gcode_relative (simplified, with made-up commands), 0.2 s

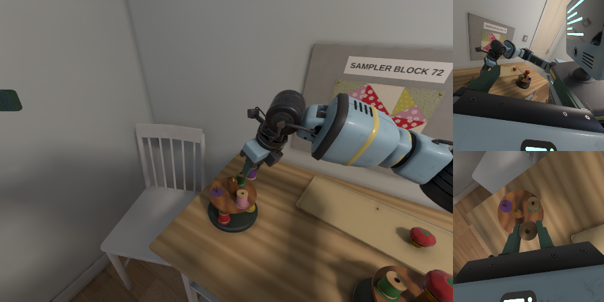R 599 -179 992, 33 17 -93, 46 -89 0, 32. L 374 163 1277, -5 -100 -7, -99 4 12, 110. Base. Camera 198 -19 1336, 81 -18 -55, -22 -98 0

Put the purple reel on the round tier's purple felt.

T1 G91 G1 X16.4 Y45.3 Z-2.0 A-0.3 B-0.1 C5.4 S25.7
